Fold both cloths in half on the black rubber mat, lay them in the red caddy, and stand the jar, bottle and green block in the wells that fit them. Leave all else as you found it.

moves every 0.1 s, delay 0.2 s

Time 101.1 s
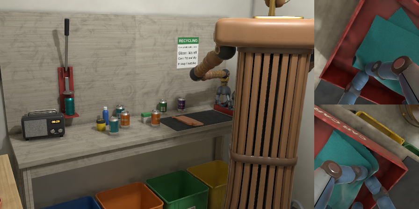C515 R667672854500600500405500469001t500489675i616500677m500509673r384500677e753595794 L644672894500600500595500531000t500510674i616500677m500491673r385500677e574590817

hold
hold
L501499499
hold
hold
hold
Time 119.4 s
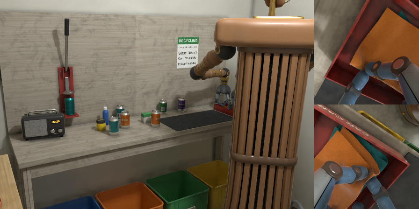C515 R667670856500600499405500470001t500489676i615500677m500510674r384500677e752593796 L643670896500600500595500531000t500510675i616500677m499491673r384500677e574588818

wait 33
R501497499t500505497i502500499m500493495r498500499 L500497498t500497498i502500499m501505497r498500499
R501496499t500494500i513500493m500505500r488500494 L500496498t500507501i513500493m501494501r487500493
R501493499t500482503i525500485m500519504r477500487 L501492499t500519503i517500491m501480505r483500491e502494504
R501487498t500477504m500525505r478500487 L501487499t500523504i521500487m501474506r478500486e502492505
R501473498t500482503i516500489r484500489 L501473499t500518503i518500488m500479505r481500487e499488505
R501461499500499500500i510500492r490500491 L501461498i513500489r486500489e497483507
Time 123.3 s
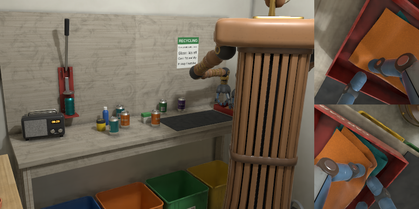C515 R667668856500600499405500470021t500478677i632500668m500519676r368500669e752593796 L643668896500600500595500531021t500522677i629500670m500482676r371500670e573587818

R500458499 L500458498i509500493
R500464498 L500464498
R501478499 L501479499r496500496
R501493499 L501492499r495500496
R501500499500500500500
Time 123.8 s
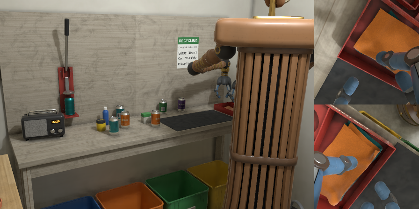C515 R667649856500600500405500469050t500465679i646500658m500535679r355500657e754585799 L643649896500600501595500531050t500535679i646500657m500466679r358500661e570579821

hold
Lr499500499
hold
hold
L501500498
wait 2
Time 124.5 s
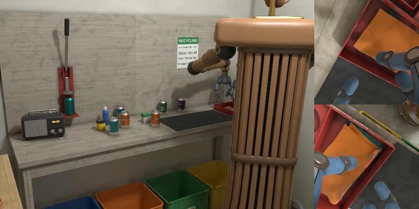C515 R667649856500600500405500469050t500465679i646500658m500535679r354500657e754585799 L643649896500600500595500531050t500535679i646500657m500466679r354500657e570579821

hold
Lt500503501i498500502m500496501r502500502
Lt500521506i490500508m500478505r510500508
Lt500543506i477500516m500451506r523500516
Lt500563500i469500518m500436500r531500518
Lt500553495i473500514m500445495r527500514
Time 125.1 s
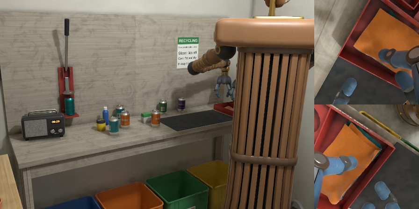C515 R667649856500600500405500469050t500465679i646500658m500535679r354500657e754585799 L643649896500600500595500531090t500555685i637500665m500446684r363500665e570580821

Lt500533493m500467493
Lt500514496
hold
hold
Lt500499500
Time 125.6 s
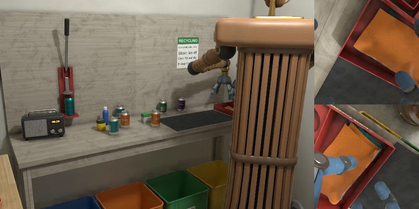C515 R667649856500600500405500469050t500465679i646500658m500535679r354500657e754585799 L643649896500600500595500531195t500610679i610500679m500391679r389500679e570580821

R502499497500501500500 L495498495t500488500i494500500m500505500r506500500
R505499493500503500500 L485497489t500487500i488500500m500511500r512500500
R509500489500504500500 L472496482t500489500i489500500m500511500r512500500e474503488
R512501485500506500500e513505493 L461495476t500493500i489500500m500510500r511500500e464504482
R514502483500507500500e515506491 L455495473t500495500i489500500m500510500r511500500e460505477
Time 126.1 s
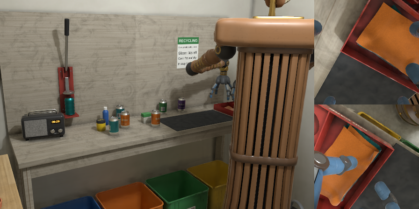C515 R669649854500600500404500472050t500465679i646500658m500535679r354500657e757587798 L636649892500600500595500531178t500598679i599500679m500401679r401500679e562581817

R515502483500507500500 L454495472t500496500i489500500m500510500r511500500e461505474
R515501484500507500500 L454495472499501500500t500495500i489500500m500510500r511500500e464505473
R516502484500507500500 L454495472t500493500i489500500m500510500r511500500e465504471
R515503483499507500500 L454496472t500492500i489500500m500510500r511500500e466503470
R515502483499507500500 L453495472t500492500i489500500m500511500r511500500e468502469
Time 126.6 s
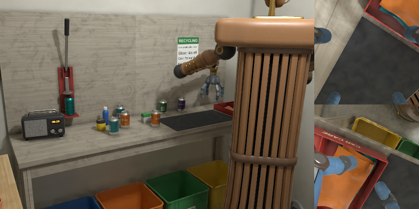C515 R676651845500600501401500486050t500465679i646500658m500535679r354500657e766591791 L611646877500600501595499530155t500589679i584500679m500415679r416500679e539584801

R515501483500507500500 L453495472t500492500i489500500m500511500r512500500e470501467
R515501483500507500500 L453495472t500492500i489500500m500511500r512500500e471499466
R514502483499507499500e512503491 L453495472t500491500i488500500m500511500r512500500e473499466
R514503484499507499500e515494496 L453495472t500491500i488500500m500512500r512500500e475498465
R514503485499507500500e516492495 L453496473t500491500i488500500m500512500r512500500e477497464
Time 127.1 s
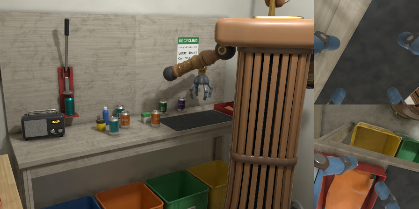C515 R684652836500600500400500500050t500465679i646500658m500535679r354500657e774596784 L585644862500600501595499530126t500577679i567500679m500431679r434500679e520585780

R513503486499506500500 L454496473499501501500t500489500i487500500m500512500r512500500e479496464
R512503486500506500500 L454495472t500488500i494500500m500511500r505500500e480496462
R512504486500506500500 L454496472t500488500i494500500m500506500r505500500e482495462
R512504487500506500500 L454496472t500487500m500504500e484494462
R511505488499506500500 L454496473499500500500t500497499i493500499m500506499r507500499e486494462
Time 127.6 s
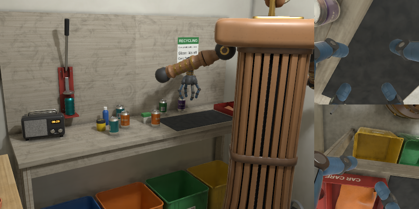C515 R690654830500600501401500511050t500465679i646500658m500535679r354500657e780595780 L561642849500600501596500529095t500561679i553500679m500446679r447500679e510584761

R510506489499505500500 L454497473t500498500i499500500m500502500r501500500e488494462
R509506490500505500500 L454497473t500497500e490493463
R509506490500505499500 L454497472t500496500i502500500e491492464
R509506490500505499500 L454497472m500499500e493492465
R507505492500504500500 L462497477e496495472
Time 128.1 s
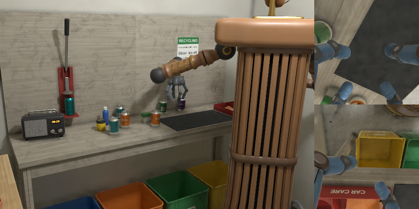C515 R695657823500600500403500523050t500465679i646500658m500535679r354500657e785600772 L533641833500600500596500529082t500552679i550500679m500450679r450500679e501580733

R504503495 L476498485e498496484
R503503497500501500500 L486499491e498497492
R503502498 L488499493e499498495
R503502497500501500500 L489499493e499498494
R503501497500502500500 L489498492500501500500e498494494
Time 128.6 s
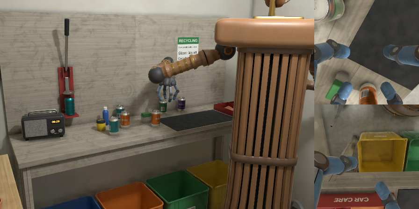C515 R698660821500600500404500527050t500465679i646500658m500535679r354500657e787602768 L519641825500600500596500529082t500551679i551500679m500449679r449500679e500578723

R502501496 L489498491e490471494
R502501497500501500500 L488498491e483445496
R502502497500501500500 L487498492e483433499
R503502497500501500500 L487498491e489441501
R503502498500501500500 L486497491e494457498
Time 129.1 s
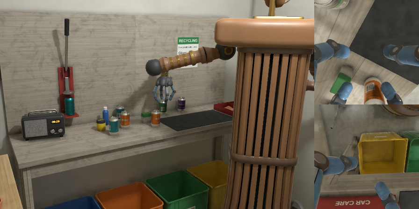C515 R698661820500600500404500529050t500465679i646500658m500535679r354500657e788603767 L512641822500600500596500528082t500551679i551500679m500449679r449500679e494558719

R503502498500501500500 L486497491e497469499
R502502497500501500500 L487498491e498471499
R502502497500501500500 L487498491e498470501
R503504496500502500500 L482499487e500464500
R504506495500503500500 L470498481e502453501
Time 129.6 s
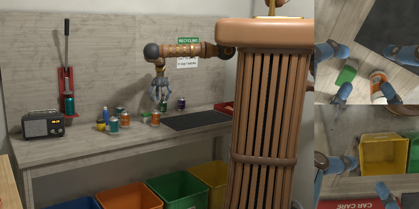C515 R699662819500600500405500531050t500465679i646500658m500535679r354500657e788604766 L504640817500600500596500528082t500551679i551500679m500449679r449500679e492538718

R504508495500503500500 L460497476e504451500
R504509495500503500500 L455497474e506456500
R504509496501503500500 L454498473e506466501
R504510496501503500500 L453498473e505475501
R504510496500503500500 L453499472e504482501
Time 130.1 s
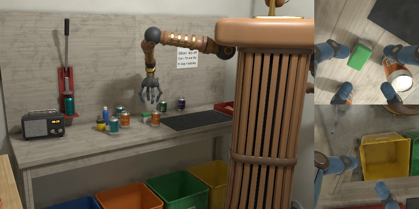C515 R701667817500600500407500537050t500465679i646500658m500535679r354500657e789607762 L482640805500600500596500528082t500551679i551500679m500449679r449500679e494514717

R504510496500503500500 L454499472e503488501
R504510496500503500500 L454498473500501501500e502493501
R504510496500503500500 L454498473e501497500
R504510496500503500500 L454499473e499503501
R504510496500503500500 L454499473500500500500e498507502
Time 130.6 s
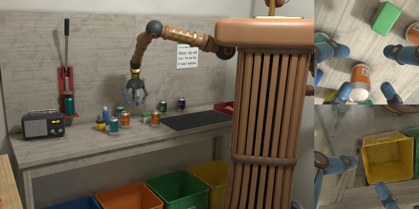C515 R703673816500600500409500542050t500465679i646500658m500535679r354500657e789609758 L456640791500600500596500527082t500551679i551500679m500449679r449500679e496508716

R504510496500503500500 L454499472e497511502
R503510495500503500500 L454499472e497515500
R504512496500503500500 L457499474e496518501
R504517497500502500500 L465499479e496518503
R503518497500502500500 L475498485
